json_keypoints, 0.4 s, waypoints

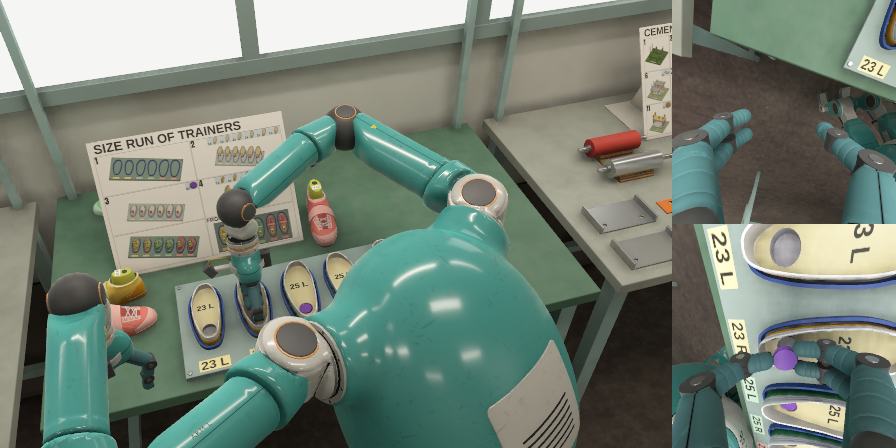R 350 110 43, -23 12 -96, 84 -47 -26, 19, tips 0 -19 129, 12 16 130, -12 18 131. L 304 418 147, 1 0 -100, -24 -97 0, 72, tips 0 45 146, 12 -44 147, -12 -44 146. Base. Camera -346 556 1015, 53 -51 -67, -71 -70 -2
{"right": {"points": [378.0, 94.9, 158.5, 334.0, 118.9, 47.8, 366.6, 100.8, 37.6], "thumb": [0.0, -18.8, 129.2], "index": [11.5, 16.3, 129.9], "middle": [-11.5, 17.7, 130.7]}, "left": {"points": [302.2, 418.2, 267.5, 292.6, 373.9, 147.2, 314.6, 463.0, 147.7], "thumb": [0.0, 45.1, 145.6], "index": [11.5, -44.0, 146.9], "middle": [-11.5, -43.6, 146.5]}, "base": [0.0, 0.0, 0.000]}

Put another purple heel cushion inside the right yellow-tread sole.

{"right": {"points": [377.4, 95.7, 144.7, 334.7, 119.1, 33.6, 364.8, 102.3, 24.2], "thumb": [0.0, -17.9, 129.0], "index": [11.5, 16.2, 129.8], "middle": [-11.5, 15.0, 129.6]}, "left": {"points": [302.2, 418.5, 267.6, 292.5, 373.7, 147.4, 314.7, 463.7, 147.8], "thumb": [0.0, 45.4, 145.6], "index": [11.5, -45.0, 146.8], "middle": [-11.5, -43.9, 146.5]}, "base": [-0.1, -0.2, 0.000]}
